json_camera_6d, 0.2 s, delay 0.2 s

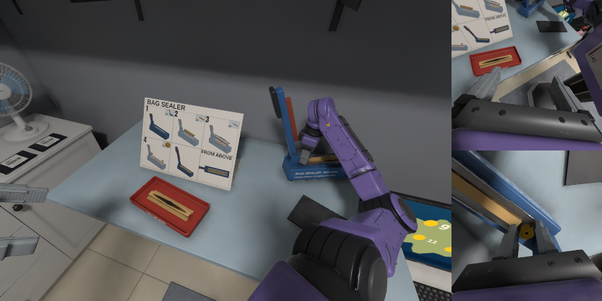R 315 29 758, 1 76 65, -59 53 -61, 33. L -315 109 311, 69 22 69, 50 54 -68, 94. Base. Camera 1453, 0 -76 -65
{"right": {"position": [0.315, 0.029, 0.758], "rotation": [0.806, 0.379, -0.454, -0.592, 0.530, -0.608], "gripper": 0.033}, "left": {"position": [-0.315, 0.109, 0.311], "rotation": [0.523, -0.811, -0.261, 0.498, 0.540, -0.678], "gripper": 0.094}, "base": [0.000, 0.000, 0.000]}

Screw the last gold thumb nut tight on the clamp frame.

{"right": {"position": [0.315, 0.025, 0.762], "rotation": [0.930, -0.246, 0.274, 0.368, 0.604, -0.706], "gripper": 0.033}, "left": {"position": [-0.314, 0.109, 0.311], "rotation": [0.523, -0.811, -0.262, 0.498, 0.540, -0.678], "gripper": 0.094}, "base": [0.000, 0.000, 0.000]}
